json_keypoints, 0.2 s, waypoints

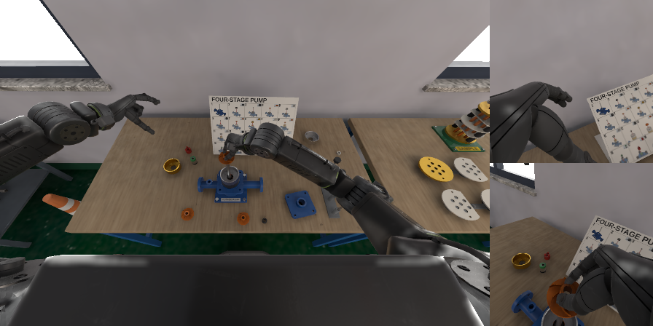R 451 67 1082, -14 48 -87, 97 26 -1, 7, tips 13 25 105, 14 51 106, 6 38 52, -8 35 47, -18 35 42. L 515 283 1193, 29 -50 -81, -94 0 -34, 81, tips 13 11 103, 20 -89 104, 6 -90 105, -9 -34 56, -18 -33 50. Base. Head 0 57. Camera 123 3 1538, 54 0 -84, 0 -100 0
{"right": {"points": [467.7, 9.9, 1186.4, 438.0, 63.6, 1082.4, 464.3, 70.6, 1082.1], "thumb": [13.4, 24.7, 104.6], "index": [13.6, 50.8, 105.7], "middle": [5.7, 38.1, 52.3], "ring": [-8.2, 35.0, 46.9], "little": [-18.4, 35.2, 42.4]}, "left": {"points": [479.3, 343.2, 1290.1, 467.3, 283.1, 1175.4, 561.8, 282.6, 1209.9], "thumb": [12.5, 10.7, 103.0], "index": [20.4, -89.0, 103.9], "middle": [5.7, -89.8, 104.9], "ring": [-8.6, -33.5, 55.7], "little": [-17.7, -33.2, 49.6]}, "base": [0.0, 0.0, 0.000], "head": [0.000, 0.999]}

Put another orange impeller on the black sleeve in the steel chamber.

{"right": {"points": [467.5, 10.7, 1177.2, 441.2, 65.2, 1073.1, 460.5, 70.3, 1072.8], "thumb": [14.9, 38.3, 100.6], "index": [15.2, 38.8, 101.4], "ring": [-8.3, 34.3, 47.6], "little": [-18.2, 35.3, 42.3]}, "left": {"points": [479.1, 342.4, 1290.4, 467.2, 282.4, 1175.5, 561.7, 281.9, 1210.0], "thumb": [12.6, 10.8, 103.0], "index": [20.2, -88.4, 104.0], "middle": [5.7, -90.0, 104.8], "ring": [-8.7, -33.5, 55.5], "little": [-17.4, -33.2, 49.2]}, "base": [-0.2, 0.1, 0.000]}
